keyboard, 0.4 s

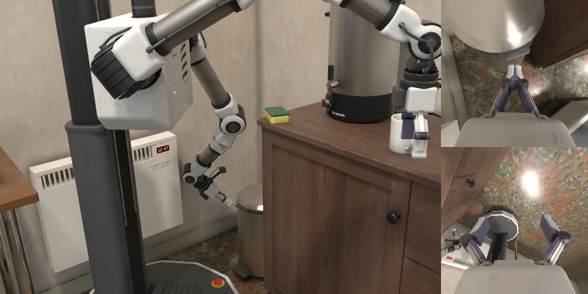R 377 361 878, 0 100 0, -16 0 -99, 96. L -9 913 1714, 67 72 18, 27 -2 -96, 0. Camera 1301, -2 36 93, 100 5 0

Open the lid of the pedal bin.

L> d24 f58 s1 i3 q6 l2
